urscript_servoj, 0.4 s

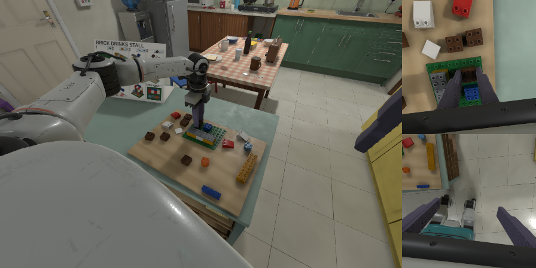R joints 138 25 -99 96 -46 97 -110, 363 -84 370, 0 0 -100, 0 -100 0, 128. L joints 81 55 -89 70 -93 83 -62, 534 422 39, 0 0 -100, 98 22 0, 31. Torso joints 371. Base. Head 41 45. Camera 131 53 512, 53 46 -71, 66 -75 0
servoj([2.4004, 0.4440, -1.7363, 1.6755, -0.8103, 1.7008, -1.9228]) # right
rq_move(0) # right
servoj([1.4224, 0.9578, -1.5569, 1.2300, -1.6151, 1.4410, -1.0783]) # left
rq_move(194) # left
set_torso([0.371])
set_base([0.000, 0.000, 0.0000])
set_head([0.7198, 0.7923])

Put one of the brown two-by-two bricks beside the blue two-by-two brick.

servoj([2.3966, 0.4385, -1.7380, 1.6674, -0.8119, 1.7018, -1.9261]) # right
servoj([1.3975, 0.9436, -1.5606, 1.2048, -1.6181, 1.4162, -1.0875]) # left
rq_move(216) # left
set_base([0.000, 0.000, 0.0001])
